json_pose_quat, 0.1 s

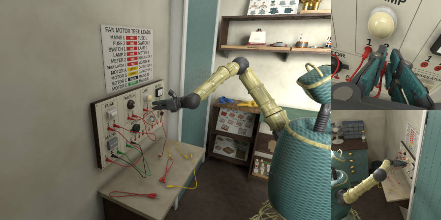R 850 -169 1121, 92 -28 -26, -30 -95 -2, 11. Base. Camera 617 921 1500, 15 -93 -34, -99 -17 2
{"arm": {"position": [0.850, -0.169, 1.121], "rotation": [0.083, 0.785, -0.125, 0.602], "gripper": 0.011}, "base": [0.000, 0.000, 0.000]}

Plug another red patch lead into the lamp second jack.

{"arm": {"position": [0.860, -0.168, 1.117], "rotation": [0.078, 0.784, -0.116, 0.605], "gripper": 0.000}}
